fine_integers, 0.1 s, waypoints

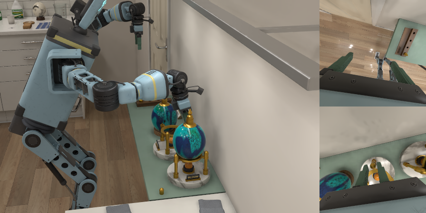R 549 -456 938, 24 0 -97, -1 -100 0, 25. L 435 319 1079, 0 0 -100, 0 -100 0, 110. Base. Camera 176 -1940 1694, 15 90 -41, 99 -17 -1
54942,-45622,93793,31159,-105,3858,2534,43473,31935,107874,31413,10,6,11000,0,0,0

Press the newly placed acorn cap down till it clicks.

54942,-45634,94447,31104,-127,3978,2534,43397,31957,107847,31416,15,9,11000,60,37,2
